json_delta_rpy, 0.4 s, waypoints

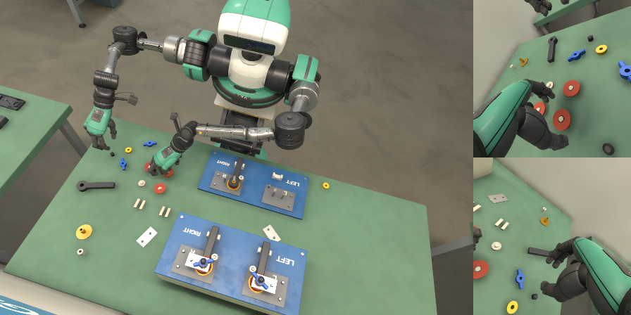R 479 -400 153, 1 -1 -100, 100 -9 1, 32, tips 15 23 125, 24 71 126, 6 70 125, -10 40 66, -21 39 60. L 464 -205 49, 0 -1 -100, -71 70 -1, 72, tips 15 -3 125, 24 -91 126, 6 -91 125, -10 -40 66, -22 -39 60. Base. Camera 912 128 990, -52 -8 -85, -27 96 8

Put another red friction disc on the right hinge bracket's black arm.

{"right": {"position": {"x": 0.1, "y": 0.1, "z": -0.2}, "thumb": {"thumb_x": 0.1, "thumb_y": 0.1, "thumb_z": 0.0}, "index": {"index_x": 0.0, "index_y": 0.1, "index_z": 0.0}, "middle": {"middle_x": 0.0, "middle_y": 0.1, "middle_z": 0.0}, "ring": {"ring_x": 0.0, "ring_y": 0.1, "ring_z": -0.7}, "little": {"little_x": 0.2, "little_y": 0.0, "little_z": 0.1}}, "left": {"position": {"x": 0.5, "y": 2.0, "z": -16.4}, "grip": 0.67, "thumb": {"thumb_x": 0.0, "thumb_y": -4.0, "thumb_z": 0.0}, "index": {"index_x": 0.0, "index_y": 4.0, "index_z": 0.0}, "middle": {"middle_x": 0.0, "middle_y": 5.0, "middle_z": 0.0}, "ring": {"ring_x": 0.0, "ring_y": 0.0, "ring_z": 0.6}, "little": {"little_x": 0.6, "little_y": 0.0, "little_z": 0.5}}}
